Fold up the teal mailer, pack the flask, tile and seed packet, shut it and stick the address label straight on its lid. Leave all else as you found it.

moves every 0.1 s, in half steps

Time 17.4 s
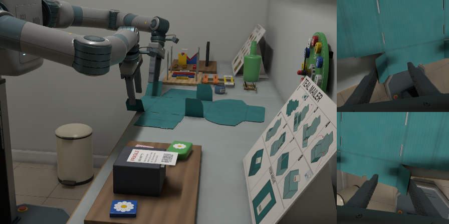C517 R471610644509593535477536410072e447550538 L485610702491593465478463410072e429546785

R511506553 L484506444
R513508553 L485506446e527506479
R511510549 L485508446e527506479
R510516545 L486514450
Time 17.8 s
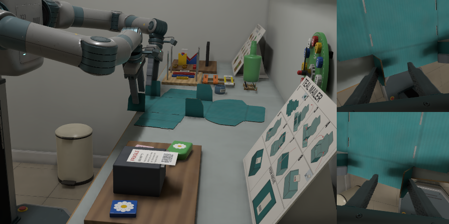C517 R473611653508593536477537410072e450551546 L483611693491593464478463410072e433547782

R508524539 L488524456
R507530534 L488530464
R504534524 L491534473
R501530516 L492530482
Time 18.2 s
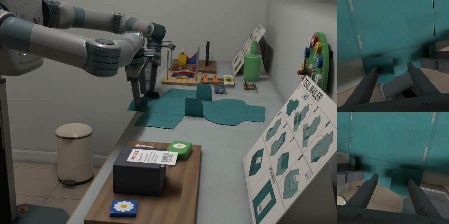C517 R474616659509593536477537410072e451555552 L481616686491593464478463410072e436550779

L495518491
R496496495 L499496503
R492464475 L504464524
R487436452498500501500 L510436545502500499500
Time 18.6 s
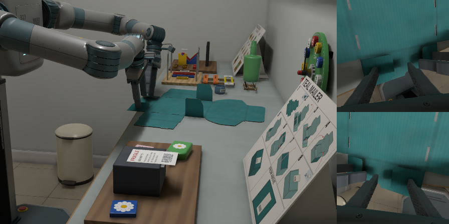C517 R474617659509593536477537410072e451555552 L481616687491593464477463410072e436551779

R482420432490500501500 L514418565511500496500
R479420429480500504500 L515418567520500496500
R481428441477500505500 L512428557523500495500
R498444440477500507500 L525446553523500495500
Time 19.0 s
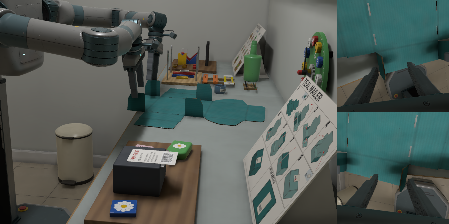C517 R472604648507596528477529407072e451544546 L484603697493596472477471407072e434544782

R526464416479500507500 L563464560522500495500e527472481
R553484384481500506500 L598482571520500496500
R567500363482500504500 L622500581520500496500
R568518359482500504500 L624518586520500496500
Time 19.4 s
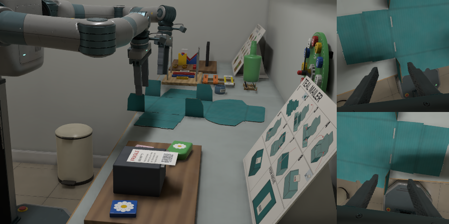C517 R479600632504599517476517404072e449537540 L498599709496598483476482404072e439540778

R561542363480500504500 L617542591519500494500
R550568375482500504500 L605568586519500494500
R539596397484500503500 L584596572517500495500
R526598424488500502500e488538483 L559600553
